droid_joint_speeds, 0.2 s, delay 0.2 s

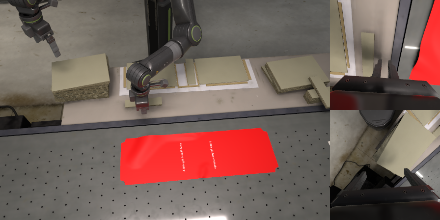R joints 58 -21 61 -6 -116 27, 590 57 230, 0 0 -100, 0 100 0, 110. L joints 16 33 82 32 -99 -45, 484 436 45, -1 0 -100, 70 72 -1, 18. Torso joints 855. Camera 866 872 919, -42 -35 -84, -64 77 0

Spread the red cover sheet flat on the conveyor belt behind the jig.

[0.00, 0.00, 0.01, 0.00, 0.00, 0.00, 0.00, 0.58, 0.08, -1.16, -0.05, 0.40, -0.53, 0.84, 0.000]
